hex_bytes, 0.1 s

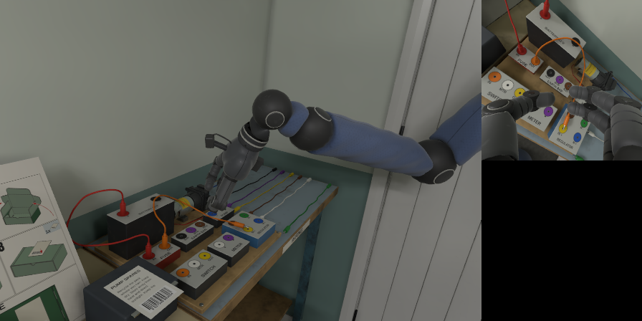R -39 338 692, -41 87 27, 2 -29 96, 20, tips 0 -22 159, 15 21 160, -15 20 160. Base. Camera 1304, 3 33 94, 100 -8 0

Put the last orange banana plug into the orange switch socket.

6EF8AC7F484F71373EDD1800800800800800800800800800800800800
